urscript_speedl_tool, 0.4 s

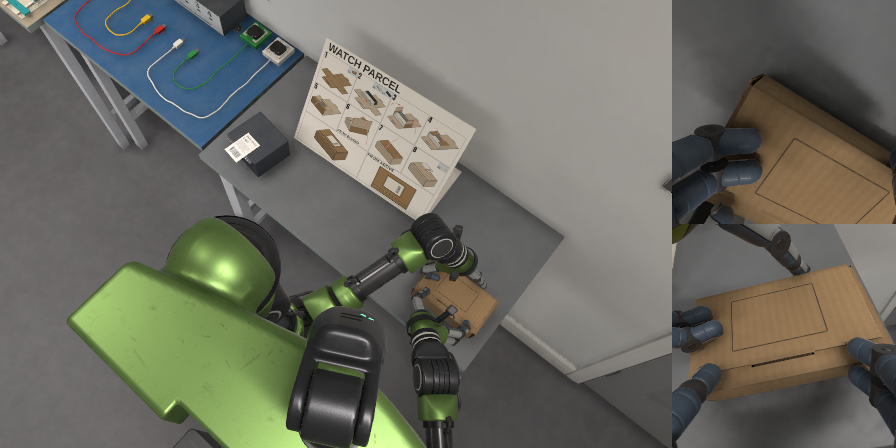R 254 1280 326, 47 70 54, 70 8 -71, 96, tips 0 -57 145, 12 55 147, -12 56 146. L 268 1296 411, -1 100 1, 97 2 -23, 93, tips 0 88 139, 12 -23 128, -12 -21 128. Base. Camera 1349, 1 92 39, 100 -1 0

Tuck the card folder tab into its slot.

speedl(in_tool([-0.010, 0.000, -0.015, 0.00, 0.00, 0.00]), a=5) # right
rq_move(64) # right
set_thumb([0.000, 0.000, 0.000]) # right
set_index([0.000, 0.000, 0.000]) # right
set_middle([0.000, -0.002, 0.003]) # right
speedl(in_tool([0.002, 0.001, -0.024, 0.29, 0.14, 0.01]), a=5) # left
rq_move(62) # left
set_thumb([0.000, 0.000, 0.000]) # left
set_index([0.000, 0.000, 0.000]) # left
set_middle([0.000, 0.000, 0.000]) # left
set_base([0.000, 0.000, 0.000])
